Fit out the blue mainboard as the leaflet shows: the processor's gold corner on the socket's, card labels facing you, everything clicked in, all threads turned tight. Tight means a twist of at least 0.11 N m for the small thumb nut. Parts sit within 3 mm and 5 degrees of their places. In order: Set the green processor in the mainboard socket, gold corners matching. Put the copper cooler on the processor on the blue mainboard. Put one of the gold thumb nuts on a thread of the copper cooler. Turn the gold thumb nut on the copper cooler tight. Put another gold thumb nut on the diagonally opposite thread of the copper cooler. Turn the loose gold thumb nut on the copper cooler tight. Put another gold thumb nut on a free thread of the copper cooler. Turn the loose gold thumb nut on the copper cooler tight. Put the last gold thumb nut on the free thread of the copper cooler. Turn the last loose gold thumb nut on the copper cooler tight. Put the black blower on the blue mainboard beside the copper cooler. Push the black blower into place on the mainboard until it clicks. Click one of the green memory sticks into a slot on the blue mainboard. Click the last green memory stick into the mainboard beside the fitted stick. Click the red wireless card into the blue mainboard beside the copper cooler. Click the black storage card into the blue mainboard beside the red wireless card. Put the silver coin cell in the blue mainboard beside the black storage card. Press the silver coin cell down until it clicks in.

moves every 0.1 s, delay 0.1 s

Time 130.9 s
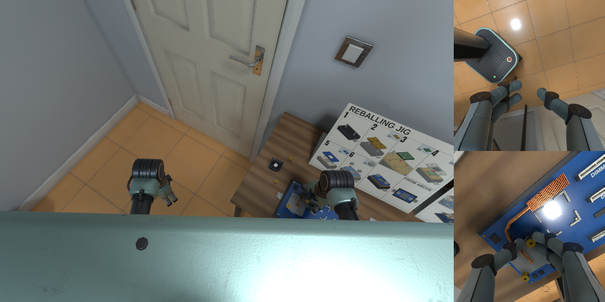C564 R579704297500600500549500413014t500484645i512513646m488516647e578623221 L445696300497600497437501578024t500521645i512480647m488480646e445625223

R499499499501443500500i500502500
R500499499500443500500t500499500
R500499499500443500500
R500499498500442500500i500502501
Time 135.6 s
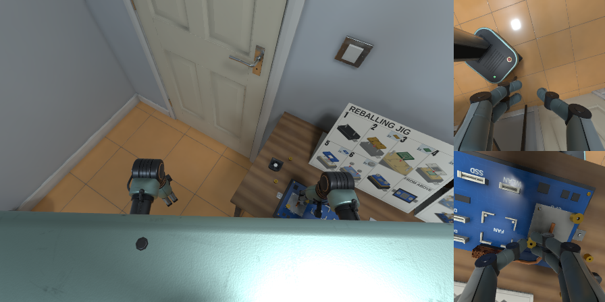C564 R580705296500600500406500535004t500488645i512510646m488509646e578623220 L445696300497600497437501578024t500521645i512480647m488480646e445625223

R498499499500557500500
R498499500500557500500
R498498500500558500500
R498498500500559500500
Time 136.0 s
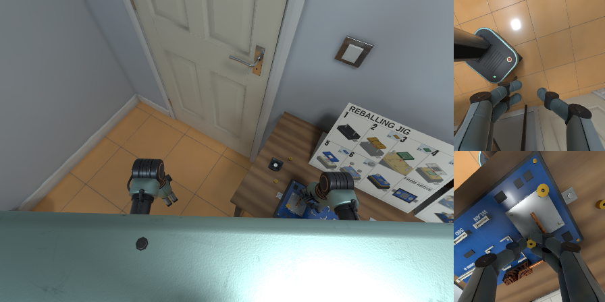C564 R580705296500600499464501593004t500488645i512510646m488509646e578623220 L445696300497600497437501578024t500521645i512480647m488480646e445625223

R498499500500557500500
R499499501500558500500
R499498501500558500500
R499498501500558500500
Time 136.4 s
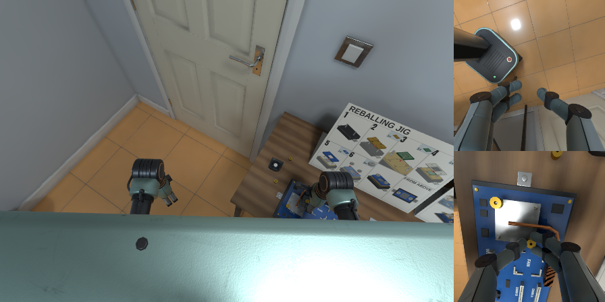C564 R579705296500600499547501588004t500488645i512509646m488509646e578623220 L445696300497600497437501578024t500521645i512480647m488480646e445625223

R499499501501557499500
R500499501500557499500
R500498501500558500500
R500498501500558500500
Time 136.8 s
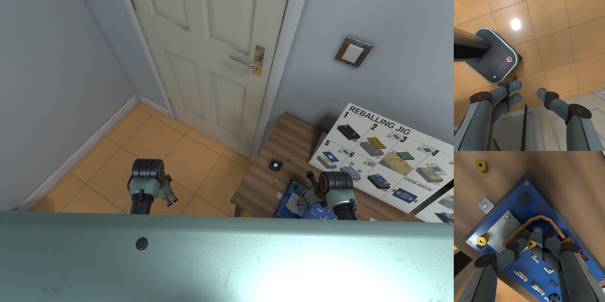C564 R579705296500600499597500523004t500488645i512509646m488509646e578623220 L445696300497600497437501578024t500521645i512480647m488480646e445625223

R500499501500558500500
R501499501500558500500
R501498501500557499500
R501498500500556499500
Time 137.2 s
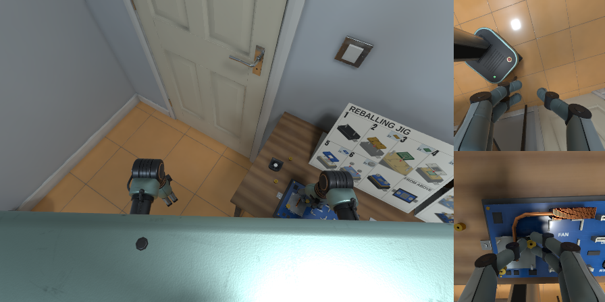C564 R579705297499600500580501440004t500488645i512509646m488509646e578623221 L445696300497600497437501578024t500521645i512480647m488480646e445625223

R501499500500552500500i500494498
R501499500500531500500t500505498i500497499m500497499
R500498499500510499500t500499500i500503500m500503500
R500498499t500495500i500506500m500506500
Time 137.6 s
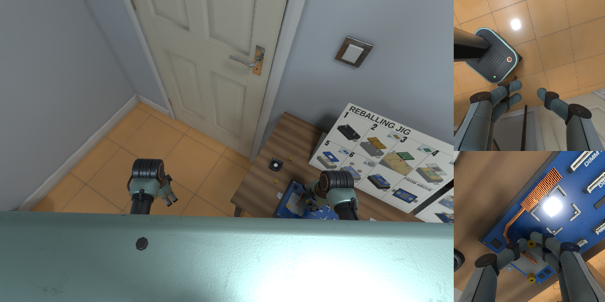C564 R579705297499600500525500403004t500488645i512510646m488510646e578623221 L445696300497600497437501578024t500521645i512480647m488480646e445625223

R500499499500500500500t500494500i500506500m500506500
Ri500505500
R500499499500495500500t500498500i500502500
R499498498500474500500
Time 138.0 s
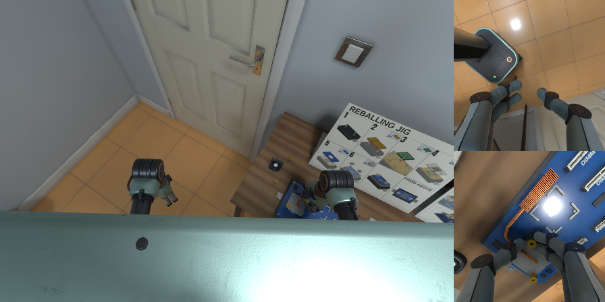C564 R579705297500600500523500403016t500483645i512516646m488516647e578623221 L445696300497600497437501578024t500521645i512480647m488480646e445625223

R499497498500454500500m500499500
R499498498500444500500m500499500
R499498499500442500500
R499499498500441500500
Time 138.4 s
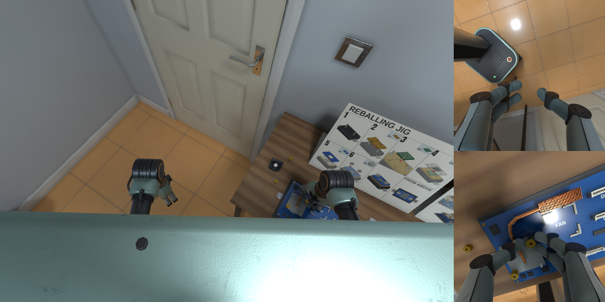C564 R579704297500600500572500430017t500482645i512517646m488516647e578623220 L445696300497600497437501578024t500521645i512480647m488480646e445625223

R499499498500442500500
R499499498500443500500
R500499499500442500500
R500499499500443500500
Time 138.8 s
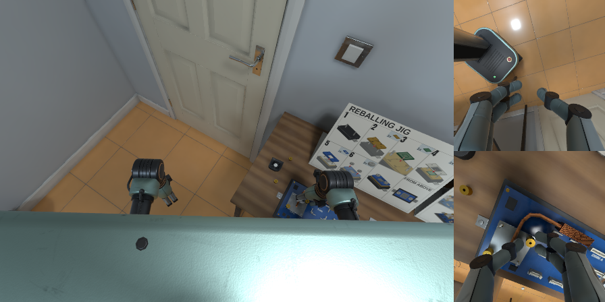C564 R579704296500600500600500510017t500482645i512517646m488516647e578623220 L445696300497600497437501578024t500521645i512480647m488480646e445625223

R500499499500443500500
R500500498500443500500
R501500498500442500500
R501499499500442500500
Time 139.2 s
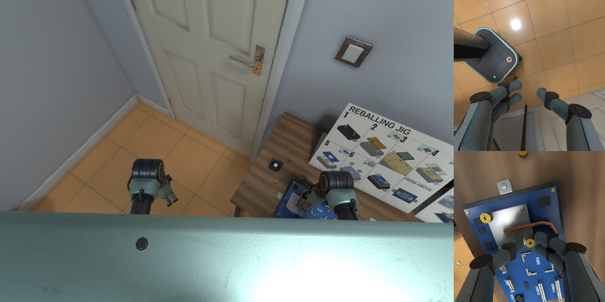C564 R579704296500600500559500581017t500482645i512517646m488516647e578623220 L445696300497600497437501578024t500521645i512480647m488480646e445625223

R501499499500443500500
R501499499500442500500
R501499500500444500500
R501499500500443500500
